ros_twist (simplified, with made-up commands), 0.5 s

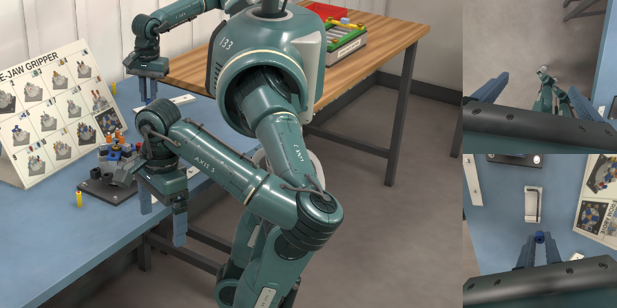R 336 -318 154, 0 0 -100, 96 -28 0, 18. L 232 420 238, -1 0 -100, 58 -82 0, 110. Base. Camera 128 1432 945, -2 -87 -48, -100 0 3

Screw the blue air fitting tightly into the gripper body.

right_twist: {linear: {x: 0.062, y: 0.244, z: -0.021}, angular: {x: 0.00, y: -0.01, z: 0.30}}
right_gripper: {position: 0.014}
left_twist: {linear: {x: 0.000, y: 0.000, z: 0.000}, angular: {x: 0.00, y: 0.00, z: 0.00}}
left_gripper: {position: 0.110}
cmd_vel: {linear: {x: 0.000, y: 0.000}, angular: {z: 0.000}}
